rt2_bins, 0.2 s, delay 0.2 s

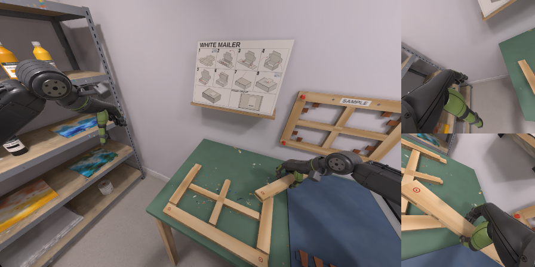R 505 -349 99, -2 1 -100, 86 52 -1, 35, tips 16 22 124, 24 72 125, 6 71 126, -10 43 56, -22 42 51. L 502 329 338, 1 0 -100, -100 0 -1, 96, tips 15 12 123, 21 -106 124, 4 -106 125, -13 -107 122, -28 -104 102. Base. Camera 112 4 590, 84 4 -54, 5 -100 0

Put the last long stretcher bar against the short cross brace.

0 139 148 128 129 128 108 202 128 128 128 128 128 128 128 128 128 128 128 128 128 128 128 128 128 128 128 128 128 0 128 128 128 128 128 128 128 128 128 128 128 128 128 128 128 128 128 128
